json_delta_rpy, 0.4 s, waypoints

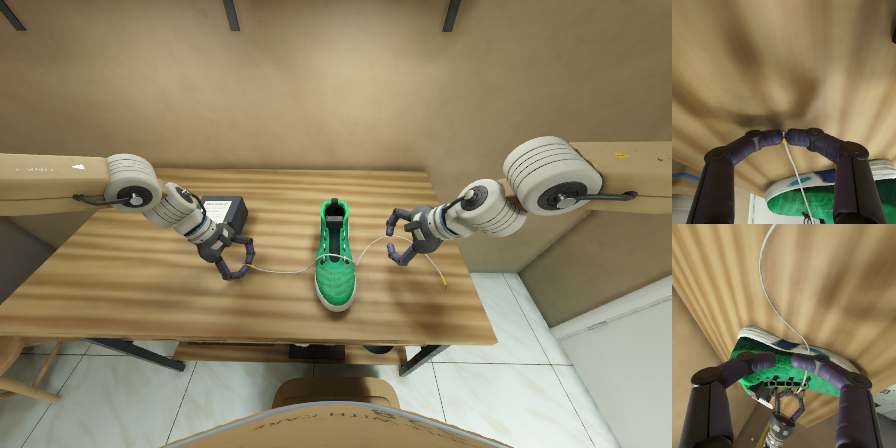R 427 -122 102, 39 42 -82, -91 0 -42, 15, tips 0 -16 130, 0 15 131. L 412 226 10, -2 -39 -92, 96 -25 9, 1, tips 0 9 129, 0 -9 130. Base. Head 0 48. Camera 105 0 521, 67 0 -75, 0 -100 0

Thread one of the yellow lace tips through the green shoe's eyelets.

{"right": {"position": {"x": 0.0, "y": 0.2, "z": 0.0}, "thumb": {"thumb_x": 0.0, "thumb_y": -0.7, "thumb_z": 0.2}, "index": {"index_x": 0.0, "index_y": 0.1, "index_z": -0.1}}, "left": {"position": {"x": -0.2, "y": 0.1, "z": -6.9}, "rotation": {"roll": 0.2, "pitch": -0.4, "yaw": 0.0}, "grip": 0.00, "thumb": {"thumb_x": 0.0, "thumb_y": -4.7, "thumb_z": -2.8}, "index": {"index_x": 0.0, "index_y": 8.6, "index_z": -4.9}}, "head": {"pan": 0.0, "tilt": -0.1}}
